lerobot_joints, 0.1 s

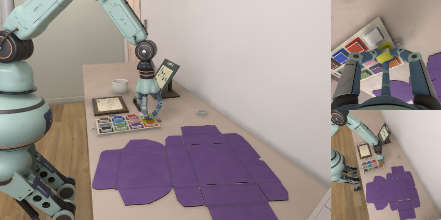R joints 20 36 102 5 35 36, 459 -179 38, 1 0 -100, 50 -87 1, 27, tips 0 -22 147, 18 10 146, -19 11 147. Torso joints 278. Base. Camera 237 -1127 418, 28 89 -35, 96 -30 0
{"j1.pos": 20.3, "j2.pos": 36.0, "j3.pos": 101.6, "j4.pos": 4.6, "j5.pos": 34.8, "j6.pos": 36.1, "grip.pos": 19, "thumb_x.pos": 0.0, "thumb_y.pos": -21.8, "thumb_z.pos": 146.8, "index_x.pos": 18.5, "index_y.pos": 10.3, "index_z.pos": 146.4, "middle_x.pos": -19.0, "middle_y.pos": 11.2, "middle_z.pos": 146.6, "t1.pos": 278.0, "forward.pos": 0.0, "left.pos": 0.0, "turn_left.pos": 0.0}

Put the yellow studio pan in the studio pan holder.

{"j1.pos": 20.2, "j2.pos": 36.3, "j3.pos": 101.6, "j4.pos": 4.6, "j5.pos": 34.5, "j6.pos": 36.2, "grip.pos": 9, "thumb_x.pos": 0.0, "thumb_y.pos": -17.1, "thumb_z.pos": 145.6, "index_x.pos": 14.7, "index_y.pos": 8.7, "index_z.pos": 145.0, "middle_x.pos": -14.1, "middle_y.pos": 6.5, "middle_z.pos": 144.2, "t1.pos": 278.0, "forward.pos": 0.0, "left.pos": -0.2, "turn_left.pos": 0.0}
